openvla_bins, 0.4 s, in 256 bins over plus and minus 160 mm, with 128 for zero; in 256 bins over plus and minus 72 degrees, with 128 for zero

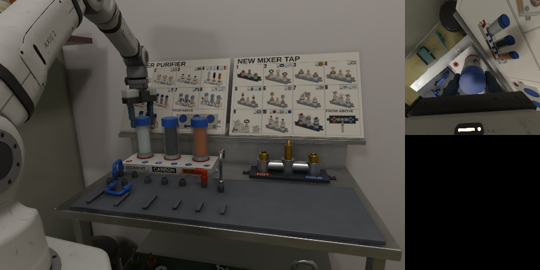R -214 -43 946, 4 97 25, 74 -19 64, 58. Camera 343, -4 -97 -25

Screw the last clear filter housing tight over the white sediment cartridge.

128 128 128 128 128 128 168
